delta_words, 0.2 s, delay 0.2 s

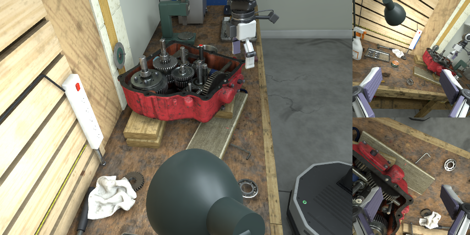R 174 467 746, 6 100 -6, 21 -8 -98, 96. L 500 370 133, -91 7 41, 35 -40 85, 96. Camera 817, -6 68 73, 100 9 0

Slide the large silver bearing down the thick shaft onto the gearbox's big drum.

R down 41 near 44 tipnear 3 cw 18 tipright 3 L right 1 away 1 tipaway 0
